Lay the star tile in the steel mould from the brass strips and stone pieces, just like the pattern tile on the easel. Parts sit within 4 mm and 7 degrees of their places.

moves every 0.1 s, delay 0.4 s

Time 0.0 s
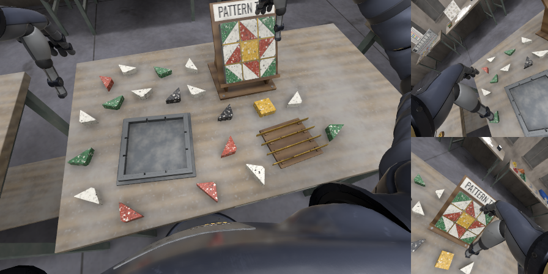C561 R541569373500600500475500597096t515488623i521606624m504606625r487607622l472604602e607561313 L432562322500600500525500403096t515512623i521394624m504394625r487393622l472396602e372544261

hold
R500497500 L500497500
R500490500e500491500 L500490500e500491500
R500482500e500482500 L500482500e500482500
R500476499e500477500 L500477499e500477500
R500475499e499477501 L500475499e500477501
R500476500e500477501 L500475500e500477501
R500481500e500481500 L500480500e500481500
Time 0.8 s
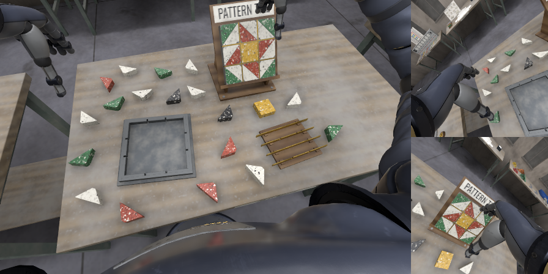C561 R541568373500600500475500597096t515488623i521606624m504606625r487607622l472604602e607562313 L432561322500600500525500403096t515512623i521394624m504394625r487393622l472396602e372545261

R501488500e502485498 L500488500e499484499
hold
hold
hold
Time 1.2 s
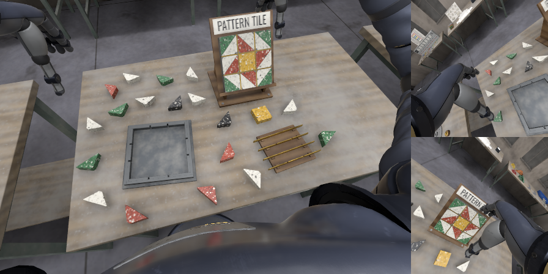C561 R541567373500600500475500597096t515488623i521606624m504606625r487607622l472604602e606560314 L432560322500600500525500403096t515512623i521394624m504394625r487393622l472396602e372543261

R499499501
hold
B500500498
B500500489
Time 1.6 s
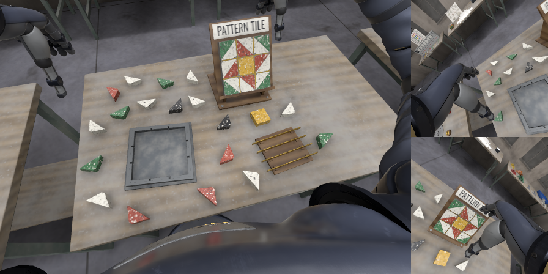C561 R541568373500600500475500597096t515488623i521606624m504606625r487607622l472604602e607561313 L432561322500600500525500403096t515512623i521394624m504394625r487393622l472396602e372543261

B500500476
R502500500 L502500501 B500500462
R504500500 B500500450
B500500441
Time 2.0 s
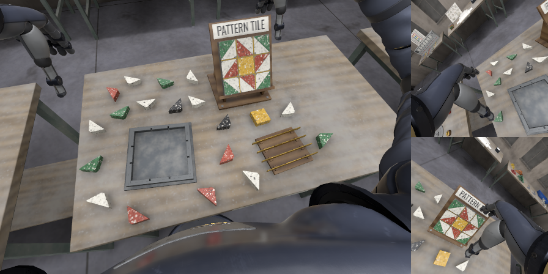C561 R541568373500600500475500597096t515488623i521606624m504606625r487607622l472604602e607561314 L432561322500600500525500403096t515512623i521394624m504394625r487393622l472396602e373543261

B500500434
B500500429
R500500499 B500500426
L501500500 B500500426
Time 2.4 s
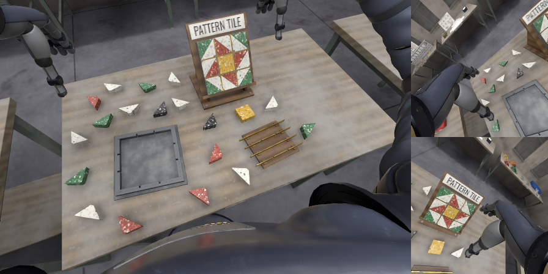C561 R542568373500600500475500597096t515488623i521606624m504606625r487607622l472604602e607560313 L432561322500600500525500403096t515512623i521394624m504394625r487393622l472396602e372543261

B500500428
B500500433
L499499499 B500500441
B500500450
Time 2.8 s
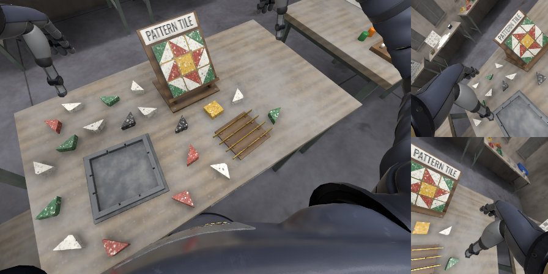C561 R542568373500600500475500597096t515488623i521606624m504606625r487607622l472604602e605560316 L432561322500600500525500403096t515512623i521394624m504394625r487393622l472396602e371543257

R498499499 B500500461
B500500473
R498499500 L499500499 B500500486
R497500500 L498500499
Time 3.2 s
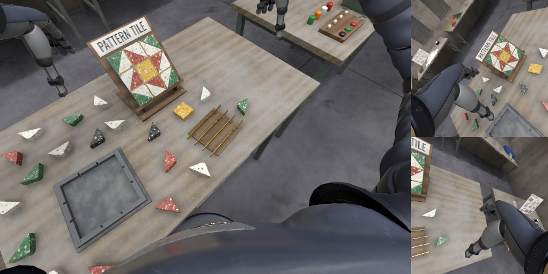C561 R541568373500600500475500597096t515488623i521606624m504606625r487607622l472604602e607560313 L432561322500600500525500403096t515512623i521394624m504394625r487393622l472396602e372543261

R498500500
hold
hold
hold
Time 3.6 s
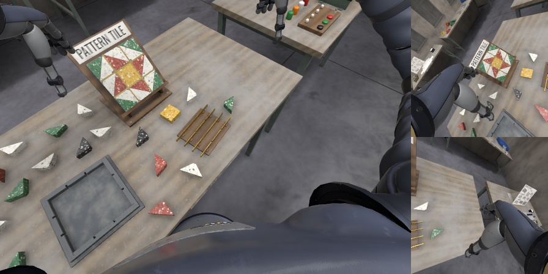C561 R541568373500600500475500597096t515488623i521606624m504606625r487607622l472604602e607560313 L432561322500600500525500403096t515512623i521394624m504394625r487393622l472396602e372543261

hold
Lr500503501
Li501500500m501500500r500525500l501510505
Li502500500m502500500r501555484l504540505
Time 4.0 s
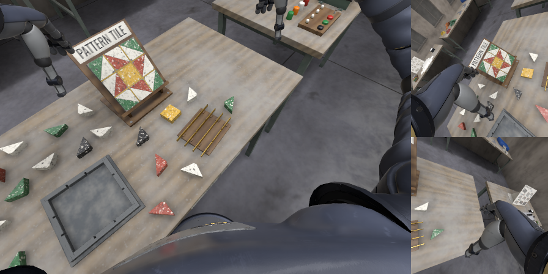C561 R541568373500600500475500597096t515488623i521606624m504606625r487607622l472604602e607560313 L432561322500600500525500403096t515512623i521394624m504394625r487393622l472396602e372543261

Li502500500r502558458l507562483
Lr502536448l506550456
Lr501511463l503522457
Lr501501485l500501478
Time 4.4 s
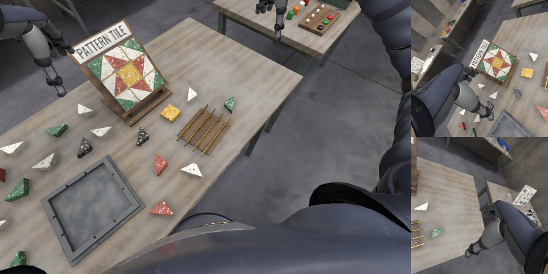C561 R541568373500600500475500597096t515488623i521606624m504606625r487607622l472604602e607560313 L432561322500600500525500403096t515512623i522395624m505394625r487411623l472403606e372543261

Lr501500496l500500494
L500500500500501500500t500495501i500508501m500505500l500500496
L502501500500506500500t500488501i500515501m500512500r500500499
L505504500500512500500t500488501i501514500m500512500
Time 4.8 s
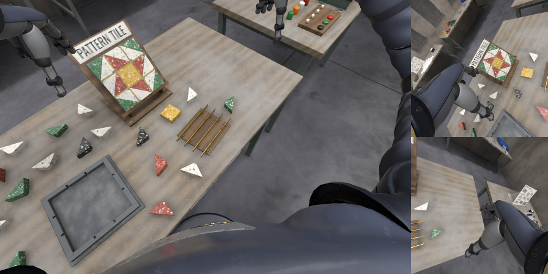C561 R541568373500600500475500597096t515488623i521606624m504606625r487607622l472604602e607560313 L432561322500600500525500403096t515512623i523394624m506394625r490460568l479462565e372543261

L508508501500516500500t500487500i501511500m500512500
L512511501500518500500t500488500i500512500m500512500
L516514502500519500500t500487500i500513500m500512500
L520517502500520500500t500488500i500512500m500512500
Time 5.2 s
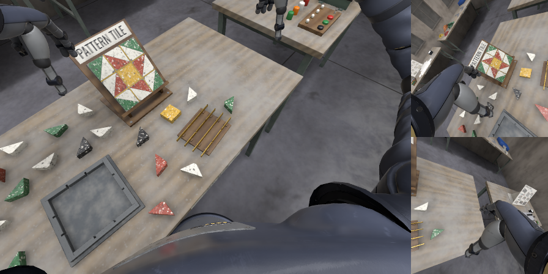C561 R541568373500600500475500597096t515488623i521606624m504606625r487607622l472604602e607560313 L433562322500600500516500401080t515502624i523409625m506404625r490460566l478461560e372544260

R500500500 L524521503500519499500t500489500i500512500m500512500
L526523503500519499500t500490500i500512500m500512500
L527523503500519500500t500491500i500512500m500512500
L527523503500519500500t500490500i500506500m500512500
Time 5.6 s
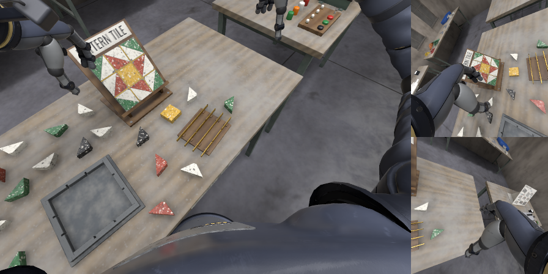C561 R541568373500600500475500597096t515488623i521606624m504606625r487607622l472604602e607560313 L439567323499600500491500400054t515488624i524422625m506418625r490460566l478461560e372547259

L527524503501519499500t500490500i500504500m500505500
L528524503501519499500t500496500m500504500
L528524503500519500500t500496500e510512513
L527524503500519500500t500494498i499504499m500505498r500500499l501499499
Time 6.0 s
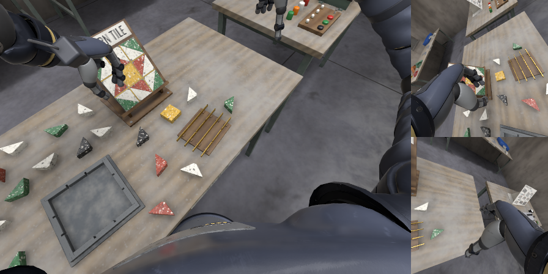C561 R541568373500600500475500597096t515488623i521606624m504606625r487607622l472604602e607560313 L452578324499600499459499409023t515474625i524438626m506435626r490460566l478461560e375555264

L527523504500519500500t500499500i500501500m500501500r499500500
L527523503500519499500t499500500i500499500r500500501
L527524503500519499500t500502501r500500501
L527524503500519500500
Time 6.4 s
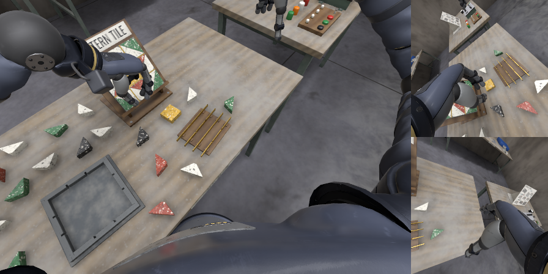C561 R541568373500600500475500597096t515488623i521606624m504606625r487607622l472604602e607560313 L464589326499600500434500425013t515467624i524440625m506440625r490460566l479461560e380561270

L527523503501519500500
L528523503501519499500
L527524503500519500500
L527524503500519500500
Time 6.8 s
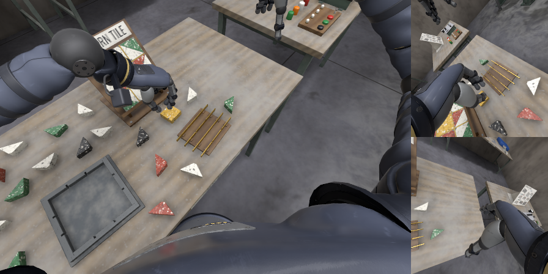C561 R541568373500600500475500597096t515488623i521606624m504606625r487607622l472604602e607560314 L476600327499600499415499447014t515468624i524439625m506439626r490460566l479460559e387567277

L527524503500519499500
L527523503500519499500
L526524503500519500500
L526525503501519500500
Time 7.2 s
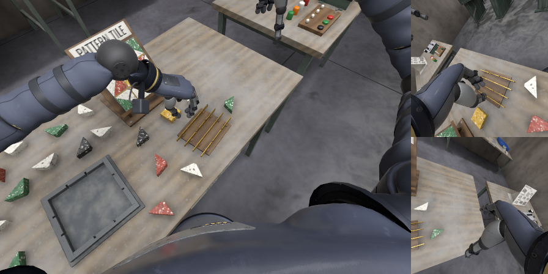C561 R541568373500600500475500597096t515488623i521606624m504606625r487607622l472604602e607560313 L486609329500600500404499471014t515468625i524439625m506439626r490460566l479460559e395571282

L525526503501519500500
L523526502500519500500
L520524502500519500500
L517522502501519500500
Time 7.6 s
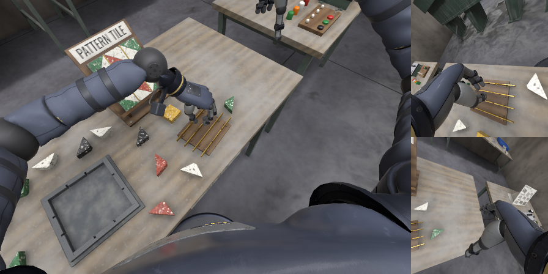C561 R541568373500600500475500597096t515488623i521606624m504606625r487607622l472604602e607560313 L500621331500600500400500503014t515468625i524439625m506439626r490460566l479460559e411578290

L512519502501519500500
L508515501500518500500
L505510500500516499500e520496506
L502506500500513499500e514492506
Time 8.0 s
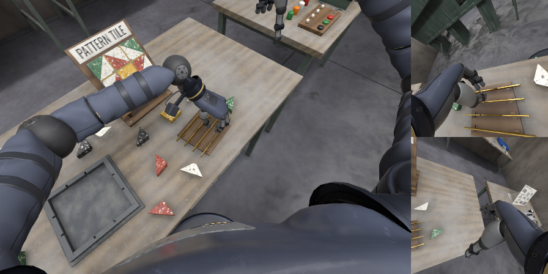C561 R541568373500600500475500597096t515488623i521606624m504606625r487607622l472604602e607560313 L509632332500600500405500532014t515468625i524439625m506439626r490460566l479460559e425582294

L500502501501508500500e507494504
hold
hold
hold
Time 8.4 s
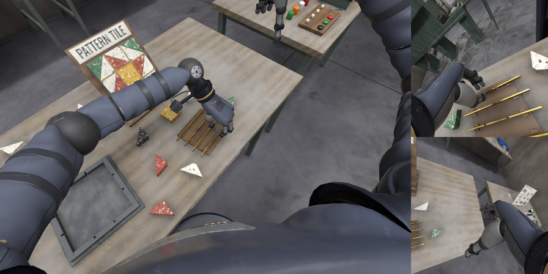C561 R541568373500600500475500597096t515488623i521606624m504606625r487607622l472604602e607561313 L511637332500600500416501554014t515468625i524439625m506439626r490460566l479460559e434581297

L499504498
L499509496e498499500
L499512497e499498501
L499511499e501499501
L500508500
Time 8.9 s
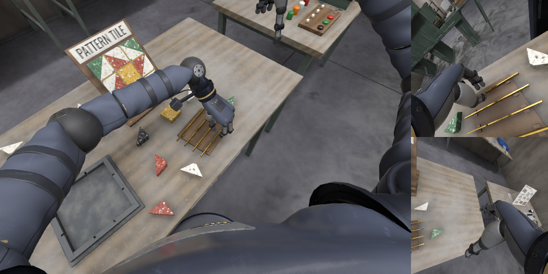C561 R541568373500600500475500597096t515488623i521606624m504606625r487607622l472604602e607560313 L511637332500600500417500556014t515468625i524439625m506439626r490460566l479460559e435580297

L500505500
hold
hold
Lt500495500i500504500m500505500
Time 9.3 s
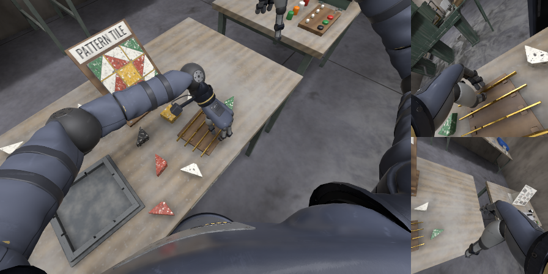C561 R541568373500600500475500597096t515488623i521606624m504606625r487607622l472604602e607561313 L511642331500600500417500556014t515468625i524439625m506439626r490460566l479460559e435580297

Lt500494500i500505500
Lt500494500i500505500m500506500
Lt500495500i500505500m500506500
Lt500495500i500505500
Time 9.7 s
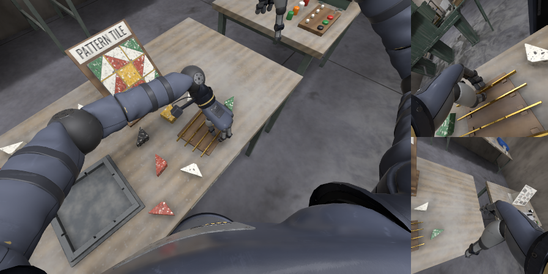C561 R541568373500600500475500597096t515488623i521606624m504606625r487607622l472604602e607561313 L511643331500600500417500556012t515467625i524440625m506440626r490460566l479460559e435581297

Lt500498499i500501500m500501499
Lt500493497i499502499m500503498r500500498l500500499
Lt501491496i499502498m500503497r500500497l500500497
Lt501491497i499504498m500505497r500500497
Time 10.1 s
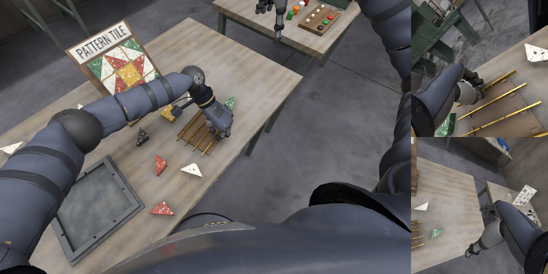C561 R541568373500600500475500597096t515488623i521606624m504606625r487607622l472604602e607561313 L511643331500600500417500556000t515462625i524446626m506447626r490460566l479460559e435581297

L500499500m500505498r500500497l500500498
L500493500r500500497l500500498
L499486499r500500497l501499498
L492478494499501500500
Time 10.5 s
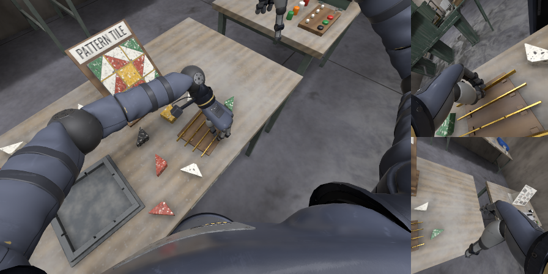C561 R541568373500600500475500597096t515488623i521606624m504606625r487607622l472604602e607561313 L511643331500600500417500556000t515460624i524446625m506446625r490460564l479460557e435581297

L483473488499502500500r500499498l500499498
L471473481500503500500
L462477475500503500500e453490490
L457484471500503500500r500499498l500500499e451491485
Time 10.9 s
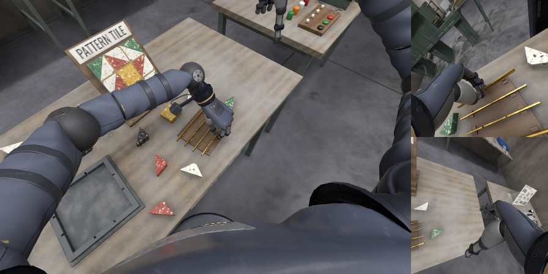C561 R541568373500600500475500597096t515488623i521606624m504606625r487607622l472604602e607561313 L509638330500600500418500557000t515460624i524446625m507447626r490460560l479460555e432579297

L456489469499503500500e452494480
L456493468499502500500
L455495469499502501500
L455497469499503501500
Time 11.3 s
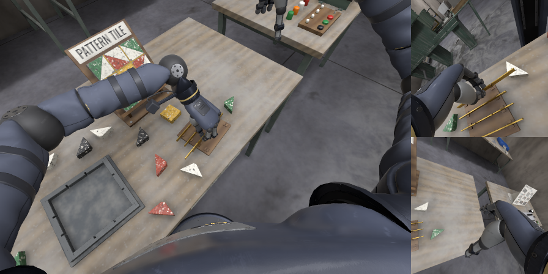C561 R541568373500600500475500597096t515488623i521606624m504606625r487607622l472604602e607561313 L495628320500600501420500560000t515460624i524446625m507447626r490459559l478459553e413575293

L455498468499503500500
L455500468499503500500e463492465
L455501469499503500500e465490463
L455502469499503500500e468490460
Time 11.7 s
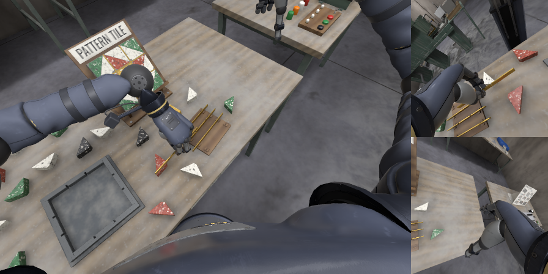C561 R541568373500600500475500597096t515488623i521606624m504606625r487607622l472604602e607560313 L475625306500600501423499563000t515460624i524446625m507447626r490459557l478459552e394573281

L455503468499503500500
L455503469499503501500
L455505469499503501500
L455507469499503500500
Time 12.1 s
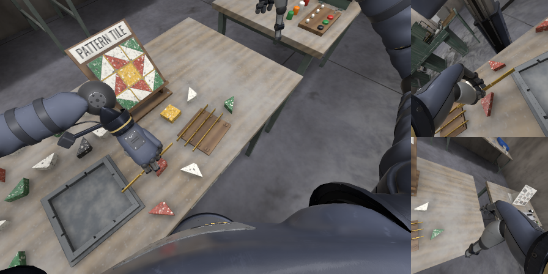C561 R541568373500600500475500597096t515488623i521606624m504606625r487607622l472604602e607560313 L455625292500600500425500566000t515460624i524446625m507447626r490459557l478459552e378569264

L457510470500503500500
L462513474500503501500
L469516478499503501500
L479517485499503500500i499503500r499499500
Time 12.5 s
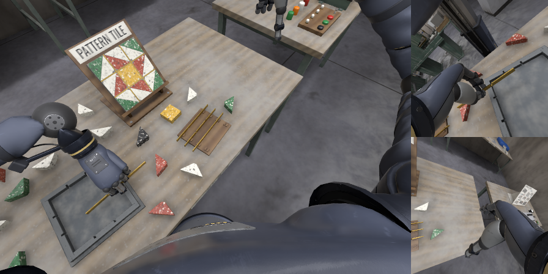C561 R541568373500600500475500597096t515488623i521606624m504606625r487607622l472604602e607561313 L438627280500600500428500569000t515460624i524446625m507447626r490459557l478459552e370566248

L488515492500503500500
L495509497
hold
hold
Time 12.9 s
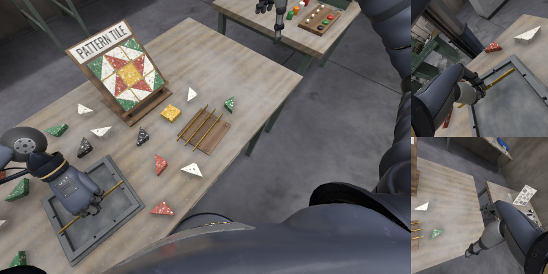C561 R541568373500600500475500597096t515488623i521606624m504606625r487607622l472604602e607561314 L422634268500600500432500573000t515460624i524446626m507447626r490458557l478459552e365561230

hold
hold
L500502501497502499500
L499505501495504499500
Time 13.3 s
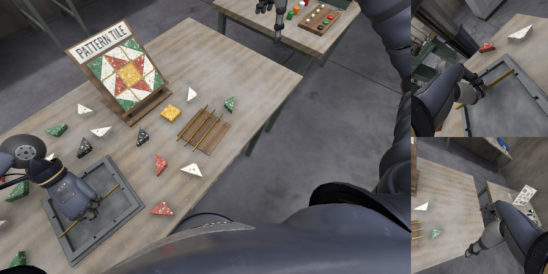C561 R541568373500600500475500597096t515488623i521606624m504606625r487607622l472604602e607560313 L421636268500600500433500574000t516460624i523445626m507447626r490458558l478459552e365561229

L499506501494505499500
L499505500494505498500
L500503500
L500501500499501500500
hold
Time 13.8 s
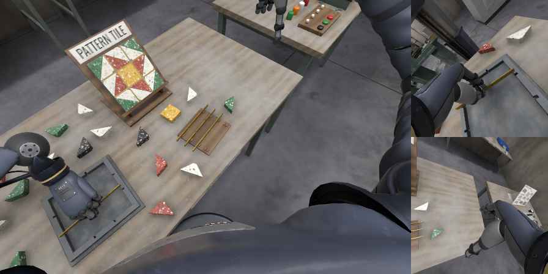C561 R541568373500600500475500597096t515488623i521606624m504606625r487607622l472604602e607560313 L421638268501600495436504576000t516460624i523445626m507447626r490458558l478459552e366564233

hold
L500500500499500499500e500497503
L500501500498500499500
L500502501
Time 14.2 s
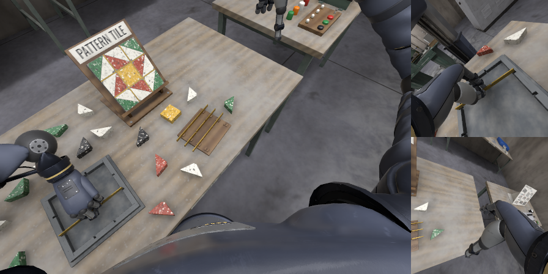C561 R541568373500600500475500597096t515488623i521606624m504606625r487607622l472604602e607560313 L420639268502600490439509578000t516460624i523446626m507447626r490458558l478459552e366565234

L500503500t500493498i500504498
L500503500
L500503500
L500504500
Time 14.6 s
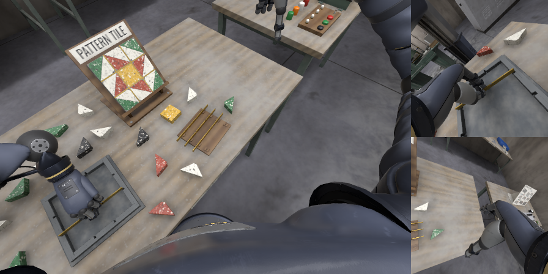C561 R541568373500600500475500597096t515488623i521606624m504606625r487607622l472604602e607561313 L420639268503599489439510578000t516460624i523446626m507447626r490458558l478459552e367565235

L500504499
hold
hold
L500500500
